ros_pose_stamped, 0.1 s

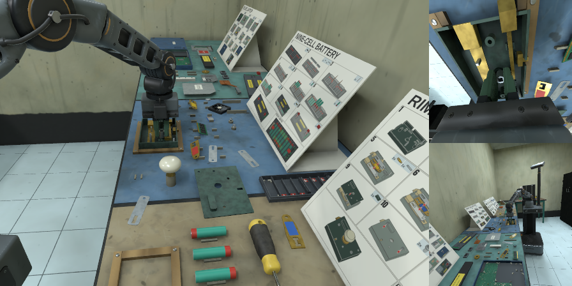R 603 -249 831, 0 0 -100, 17 -99 0, 15. Base. Camera -120 -381 1225, 86 -2 -51, 0 -100 4
pose: {position: {x: 0.6030, y: -0.2488, z: 0.8312}, orientation: {x: -0.996, y: -0.086, z: -0.001, w: 0.001}}
gripper: {position: 0.0146}
base: {forward: 0.0000, left: 0.0000, turn_left: 0.000}

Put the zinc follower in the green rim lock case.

pose: {position: {x: 0.6027, y: -0.2477, z: 0.8282}, orientation: {x: -0.996, y: -0.086, z: -0.001, w: 0.002}}
gripper: {position: 0.0000}
base: {forward: 0.0000, left: 0.0000, turn_left: 0.001}
